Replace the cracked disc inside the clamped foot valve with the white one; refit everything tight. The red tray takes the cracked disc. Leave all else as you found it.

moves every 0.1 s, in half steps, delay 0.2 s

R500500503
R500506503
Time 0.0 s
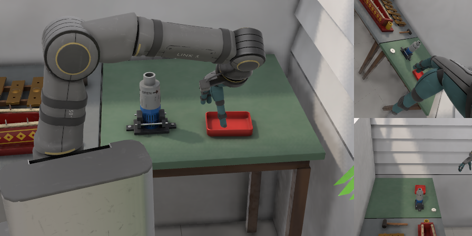C532 R519663515500600500466500594081t513490603i518589604m503590605e456605472

R500518503e500518500
R498538501e500536500
R498556501e500552500
R498564501e501558502
R500564500e501558502
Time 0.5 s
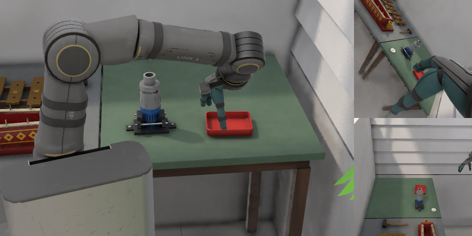C532 R519666515500600500466500594081t513490603i518589604m503590605e456609472

R501554502e500558500
R500536503e499548498
hold
hold
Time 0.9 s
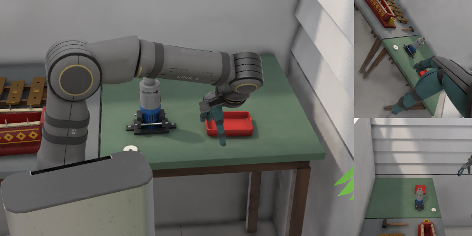C532 R519677515500600500466500594081t513490603i518589604m503590605e456618472

hold
hold
B502499498
B510496490
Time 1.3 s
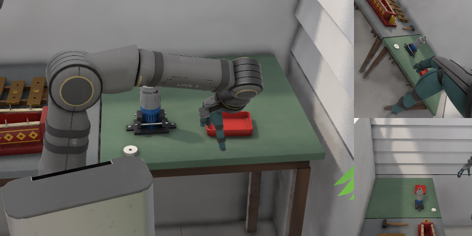C532 R519677515500600500466500594081t513490603i518589604m503590605e456620472

R500500503 B524490476
B538484461
B548479450
B552476445
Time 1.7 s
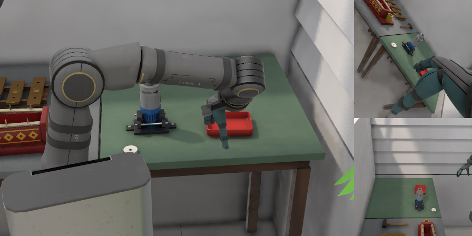C532 R524677521500600500474500597081t513490603i518589604m503590605e457620481

B552476445
B547479451
B537484462
B522491476
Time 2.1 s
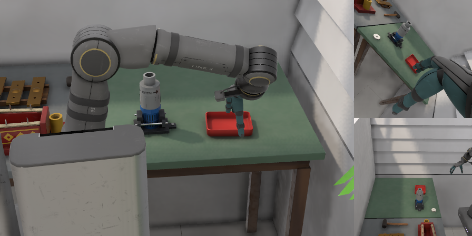C532 R535677531500600500487500599081t513490603i518589604m503590605e464620502

hold
hold
hold
hold
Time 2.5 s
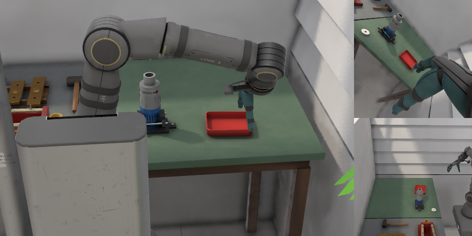C532 R538677533500600500491500600081t513490603i518589604m503590605e466620508

hold
hold
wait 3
Ri501500500m501500500
Ri502500500
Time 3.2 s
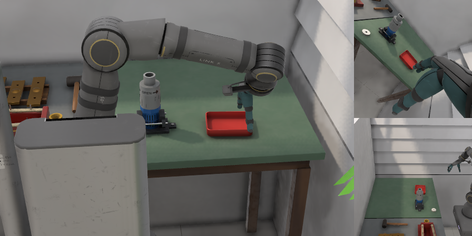C532 R538677533500600500491500600081t513490603i519589604m504590605e466620508

Rm502500500
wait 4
R503496526500512500500t500503501i500497501m500496500
R506494555500528500500t500507502i500494502
R506494599500554500500t500502501i500497501m500498500
R505496634500578500500t500506501i500496501m500497500
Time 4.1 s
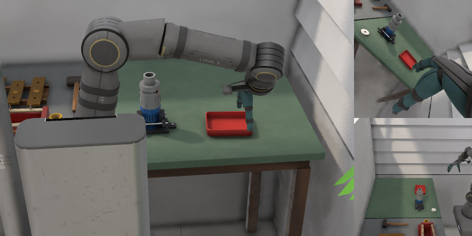C532 R539677536500600500496500600081t513492604i520586605m505587605e466620507

R498500660500596500500t500499500i500501500m500499500
R487502672499604498500
R470502668500602497500
R458502659502598496500
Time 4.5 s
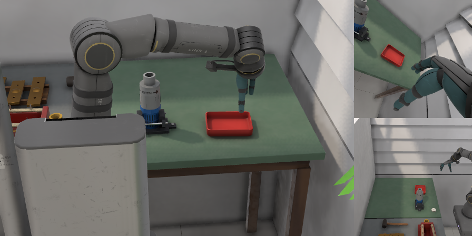C532 R539677558498600498541503591078t513494605i520585606m505585605e460619504

R442502647505594496500
R429502637505592496500
R411504628505592496500
R392506618503598495500
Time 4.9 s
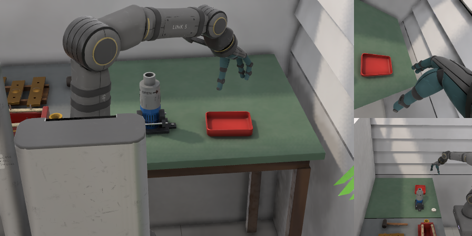C532 R531678581498600498581503558080t513493604i520586605m505585605e460619508

R374508608502606496500
R358510592502610496500
R345512577502612496500
R337514557502610496500
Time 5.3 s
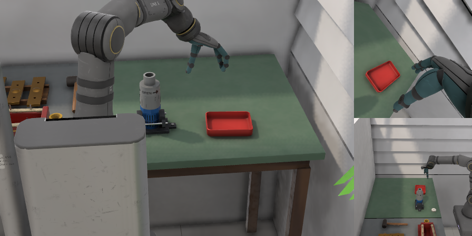C532 R513679599498600499600502508080t513493604i520586605m505585605e461621522

R340516542500602497500
R364516527499582498500
R399514516500560500500
R443510506
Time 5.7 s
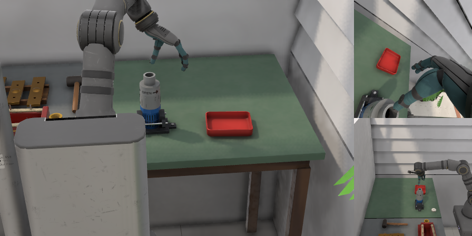C532 R486682608501600500587500450080t513493604i520586605m505585605e459629539

hold
R493502501498506501500
hold
hold
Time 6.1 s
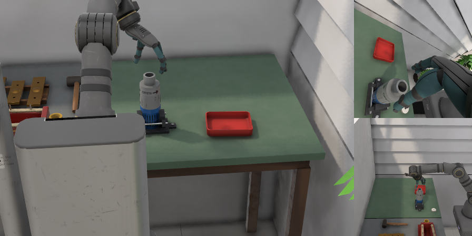C532 R480683608500600500581500441080t513493604i520586605m505585605e457631543

hold
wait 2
R500520497501518502500t500503500i500498500m500496500
R501542494501536502500t500504500i500492500m500495500
R501570494500556500500t500506500i500491500m500495500
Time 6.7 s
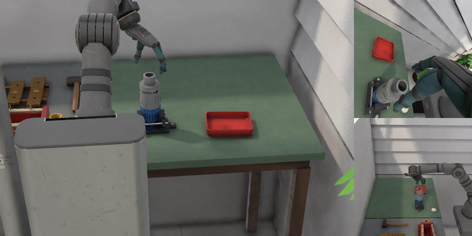C532 R480683609500600500580500441080t513493604i520586605m505585605e457632544

R501586494500564500500t500508500i500497499m500495500
R502580496500566500500t500501499i500498499m500496500
R502564499500560500500t500500499i500499500
R502538499500544500500t500500499i500498500
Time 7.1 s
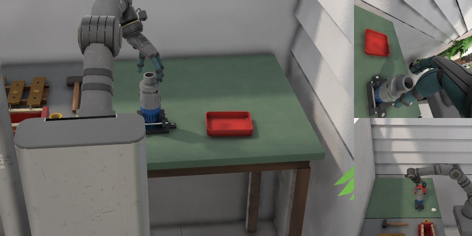C532 R480695608500600500557500418064t513501605i520578605m505578605e458637550

Rt500508501i500496501m500495500
Rt500502500i500499500m500499500
Ri500501500
Rm500502500
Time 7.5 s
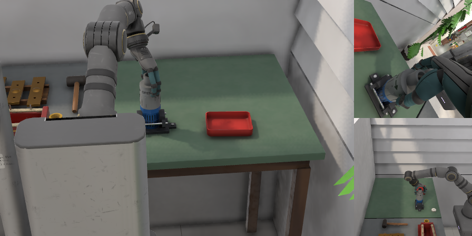C532 R480700607500600500540500408058t513504605i520574606m505574605e460641554

hold
Rt500505500i500495500m500495500
Ri500495500m500495500
R500500503500494500500m500495500
R501500502500482500500t500499500i500495500m500495500
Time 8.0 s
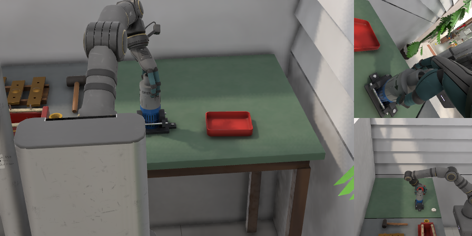C532 R480700607500600500540500408057t513504605i520574605m505574605e460641554

R501500502500462500500i500495500m500495500
R500498500500442500500m500498500e494470471
R500498503500414500500t500508500i500498500m500497499
R501498504500386500500t501521498i500492499m500492498
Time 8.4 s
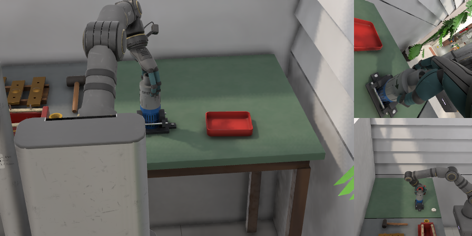C532 R480700608500600500550500413053t513504605i520569605m505569605e459638552

R501498504500362500500t502532494i499485498m500486496
R500498503500348500500t500533494i499483498m500484496
R500498500502342499500t496533492i499481497m501482495
R500498500500342500500
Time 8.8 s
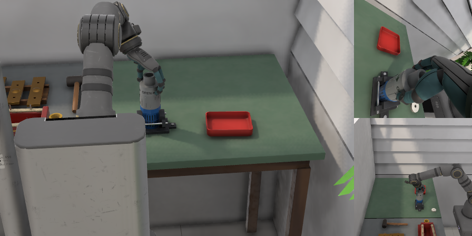C532 R480700608499600500590501457048t518508605i519569605m504568605e457629540

R497498500500344500500t496533492
R499498498500346500500t498533492
R499498498500358500500
R500498497502380499500
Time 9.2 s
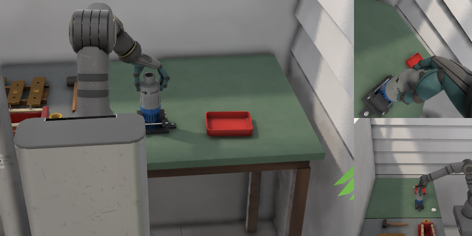C532 R480700608499600499591501541048t514508605i520568605m505569605e457621521

R500498497502400499500
R500498497503414500500
R503498497501420502500
R503498497500420500500
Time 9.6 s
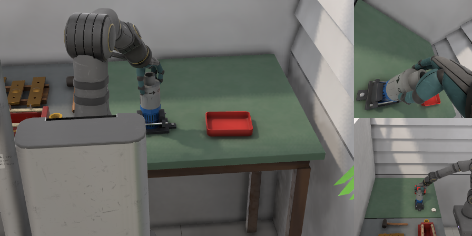C532 R480700608500600499541501591048t513509605i521569605m506570605e457620514

R504498499500420500500
R503498500501418502500
R503498500500402503500
R503498500501380504500
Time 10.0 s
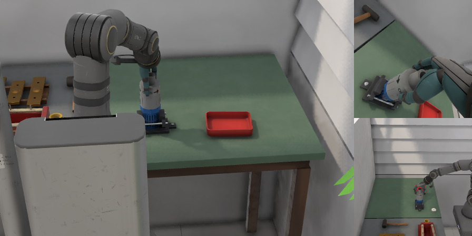C532 R480700608501600499499501600048t512509605i521569605m506570605e459620515

R501498502501358504500
R501498502501348504500t502531493m499480495
R501498502501344504500
R501498502500342503500t503532492
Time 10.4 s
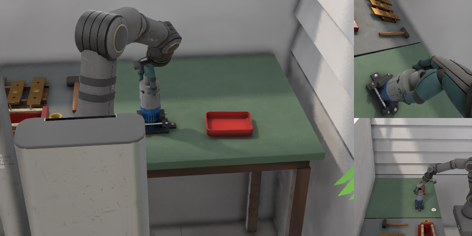C532 R480700608501600499443502582048t512509605i521569605m506570605e466623526

R501498502500342503500
R503498500498344501500
R503498500497356503500
R503498500497372503500
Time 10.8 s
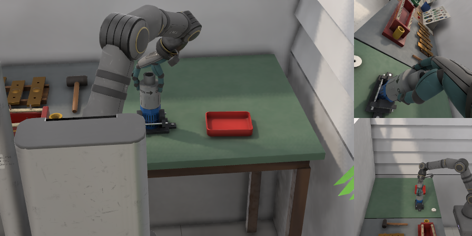C532 R480700608501600501401501511048t514508605i520568605m505568605e475634542

R501498502497408503500t500534492
R501498502498446501500
hold
hold
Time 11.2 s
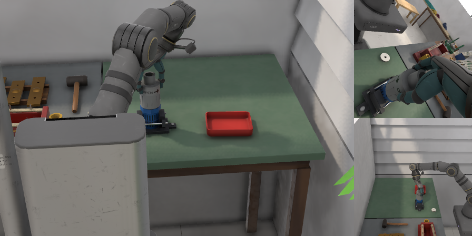C532 R480700608500600500416500445048t515508605i520568605m505568605e476643551

hold
hold
R501498502498502501500t499523497i499488499m500488498
R500498503498504501500t500505500i500497500m500497500
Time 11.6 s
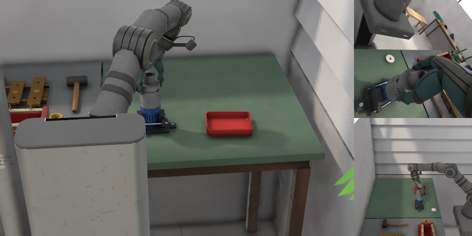C532 R480700608500600501418501442048t515508605i520568605m505568605e476643552

R501498502500506500500t500499500i500501500m500501500
R501500502500512500500t500499500i500501500m500501500
R501500502500536500500t500499500i500502500m500502500
R498500501500568500500t500498500i499502500m500502500
R498500501500604500500t500494500i499506500m500506500
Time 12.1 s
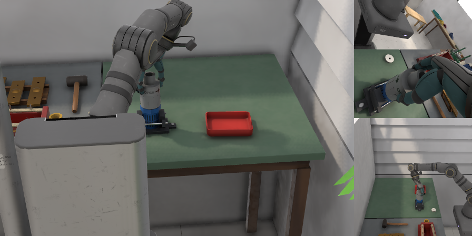C532 R480700608500600500415500448053t514505605i521570606m505571606e476642551

R500498500500632500500t499496500i499507500m500507500
R500498500498648501500t499498500i500504500m500503500
R502498499501654502500t499501500i500500499
R501498502501656502500i500499500
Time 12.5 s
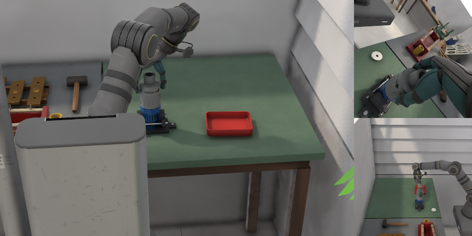C532 R480700608501600500400501498063t514501605i520577606m505577606e475633540

R503498500501658502500t499501500
R503500500500658500500t499501500
R502500499500654500500
R502500499500634500500
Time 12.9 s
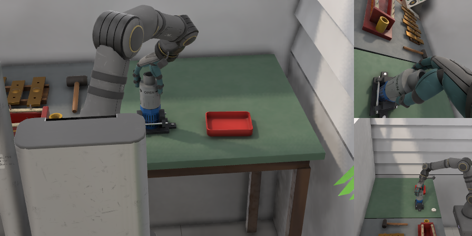C532 R480700608500600499433501574061t513502605i520576606m505576606e466623525

R501498502503612500500
R501498502503592500500
R500498503503584500500
R500498503503582500500
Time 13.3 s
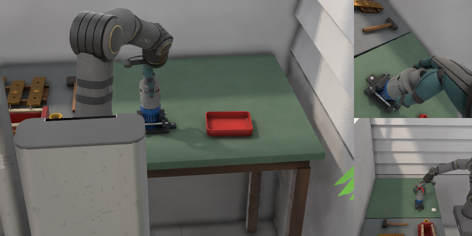C532 R480700607500600498505502600061t513502605i520576606m505576606e459620515

R498498504502582499500
R501498504502584499500
R504496505502592499500
R505498503502614499500
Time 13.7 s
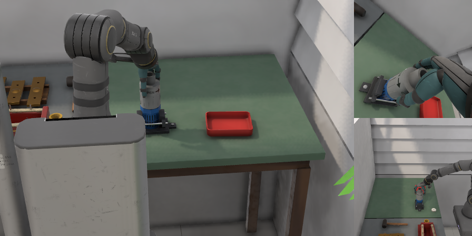C532 R480700607499600498547502588061t513502605i520576606m505576606e457620514

R504498505503636497500
R504498505502652496500
R503496503502658496500
R500498500500658497500
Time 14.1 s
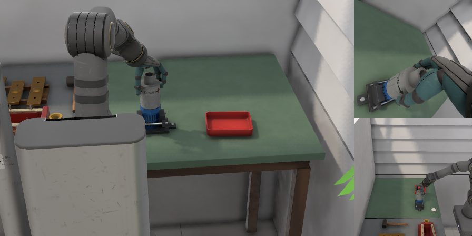C532 R480700608499600499592502540061t513502605i520576606m505576606e457622523

R500500497499658498500e506562620
R500500497499658498500
R500500497499652498500
R499500498499636498500
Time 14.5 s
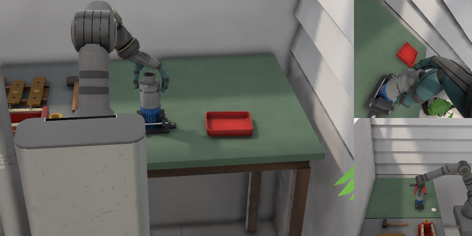C532 R480700608499600501594501466061t513502605i520576606m505576606e457630542

R499500498497606500500
R500500500497566500500
hold
R500500500500512500500
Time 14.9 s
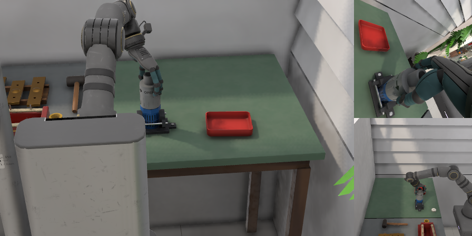C532 R480700608500600500545500411061t513502605i520576606m505576606e460640553

hold
hold
hold
Rm500499500
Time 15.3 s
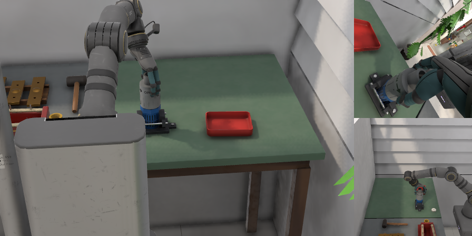C532 R480700608500600500540500409061t513502605i520576606m505576606e460641554

Rt500504500i500497500m500495500
hold
Ri500497500m500495500
Rt500504500i500497500m500495500
Ri500496500m501495500
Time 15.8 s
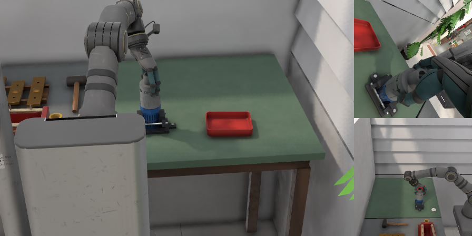C532 R480700608500600500541500409052t513506605i520572606m505570606e460641554

Rt500499500m501500500
Rt500499500i500501500m500499500
Rt500509500i500498500m500495499
Rt501519498i499492499m500490497
R500498500500498500500t502528495i499487498m500486496
R502498499500476500500i499488499
R503498500500444500500t501527495i499487499m500485497
R503498500500404500500
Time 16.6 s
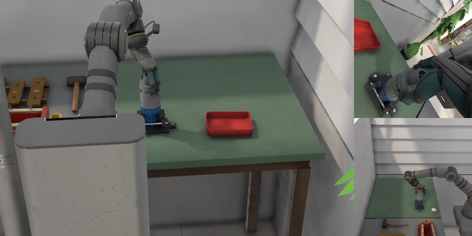C532 R480700608500600500545500411049t513508605i520570605m505569605e460640554

R503498500500372500500
R501498502500354500500
R501498502500344500500
R501498502500342500500
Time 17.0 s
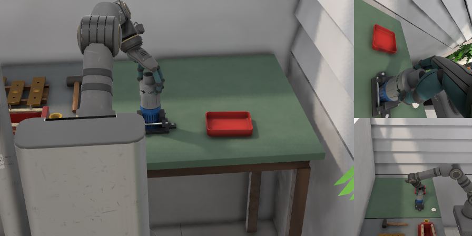C532 R480700608500600500591501458049t512508605i520570605m505569605e457631543

R500498500500340500500
R498498501500340500500
R498498501500342500500
R497498500500360500500
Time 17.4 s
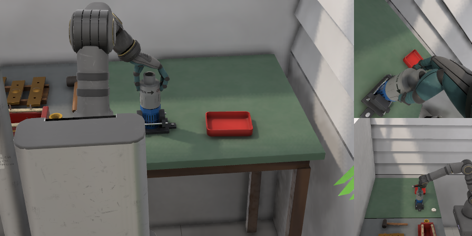C532 R481700608499600500594501533049t512508605i520570605m505569605e457622525

R497498500502384499500
R498498501502404499500
R498498501503414500500
R498500501501418502500
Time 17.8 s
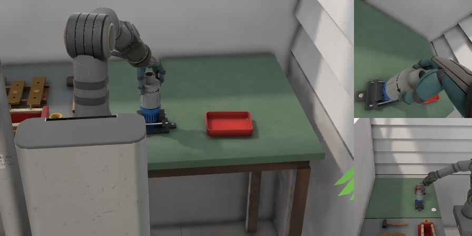C532 R480700608500600499551501586048t513509605i520571605m505570606e457620514

R500498500501420502500
R498498501500420500500
R498498501501414502500
R498498501500394503500
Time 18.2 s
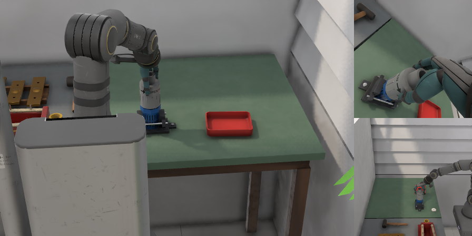C532 R480700608501600499504501600048t513509605i520571605m505570606e459620514

R498498501500370503500
R497498503500352503500t503525495i499485498m500483496
R498498501501342504500e569544599
R497498500499340506500
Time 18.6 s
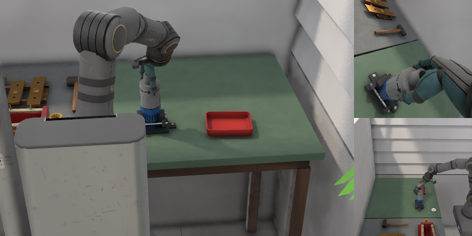C532 R480700608502600499448502586048t513509605i520571605m505570606e464622523

R499498498498340504500
R499498498500340503500
R500498497498344501500
R500498497498358501500t502527495i498488499m500486497
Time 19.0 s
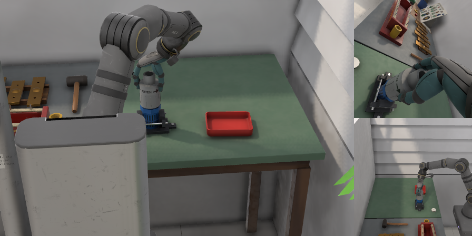C532 R480699608501600500401501515048t513508605i521569605m505569605e474632539

R500498497498382501500
R500498497498422501500
R500498497500458500500
hold
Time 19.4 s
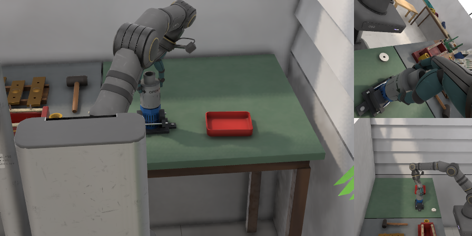C532 R480699608500600500416500445048t513508605i520570605m504569606e477642551

hold
hold
hold
R502498499500504500500t500514499i499494500m501493499
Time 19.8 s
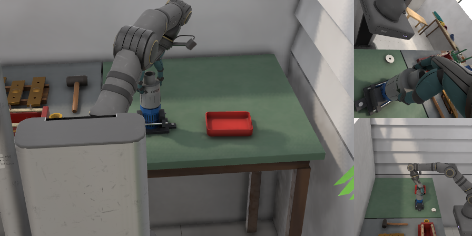C532 R480699608500600500419500442048t513508605i520570605m504569606e476643552

Rt500501500i500499500m500499500
R502498499500506500500t500499500i500501500m500501500
R502498499500512500500t500499500i500502500m500502500
R500498500500538500500t500499500i500502500m500502500
R500498500500568500500t501498500i500503500m500502500
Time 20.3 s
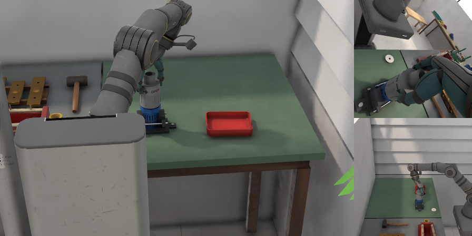C532 R480699608500600500416500445053t513506605i520572605m504571606e477643551

R500500500500604500500t501495500i500504500m500505500
R500500500500630500500t500497500i500503500m501504500
R500498500500648500500
R500498500500656500500t499501500
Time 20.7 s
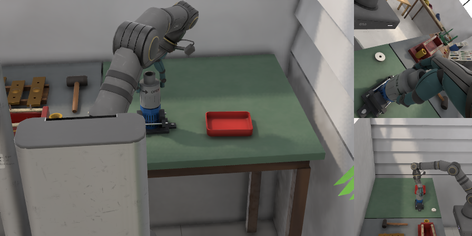C532 R480699608501600500400501497061t513502605i520575605m505575606e476636544

R503498500501658502500
R501498502501658502500
R503500500501658502500
R502500499500654500500
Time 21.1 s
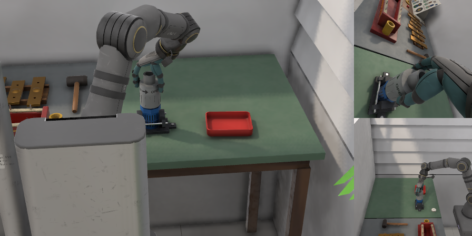C532 R480699608500600500425501566060t513503605i520576605m505575606e469625528

R502500499500634500500
R503498500502612499500
R501498502503594500500
R500498503503586500500
